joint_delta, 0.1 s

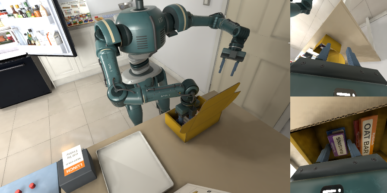R joints 60 17 -76 86 62 -92 66, 456 -36 895, 0 0 -100, 1 100 0, 54. L joints 30 78 -32 116 100 -69 -31, 405 289 1029, 18 -49 -85, 87 48 -9, 51. Torso joints 474. Base. Camera 836 -453 1513, -69 36 -63, 52 85 -8

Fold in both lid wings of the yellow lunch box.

R507505508513507489504500 L518467498473502474483500 B500500500
